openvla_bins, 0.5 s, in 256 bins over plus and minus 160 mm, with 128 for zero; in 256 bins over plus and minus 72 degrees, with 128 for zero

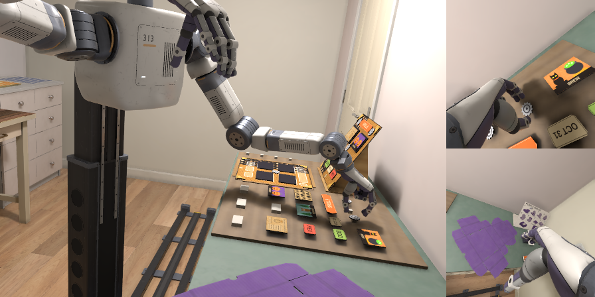R -36 -143 655, -10 96 26, 82 23 -52, 96, tips 15 -12 123, 21 106 124, 4 106 125, -13 107 122, -28 104 102. L 422 196 1221, -11 96 26, -99 -14 10, 41, tips 15 -19 124, 24 -75 125, 6 -75 125, -10 -41 66, -21 -39 60. Base. Camera 517, 10 -96 -26

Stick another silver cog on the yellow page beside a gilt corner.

128 128 128 128 128 128 255 128 128 128 128 128 128 128 128 128 128 128 128 128 128 128 126 140 132 128 128 127 101 128 126 128 128 130 128 128 130 128 128 129 128 128 128 127 128 128 128
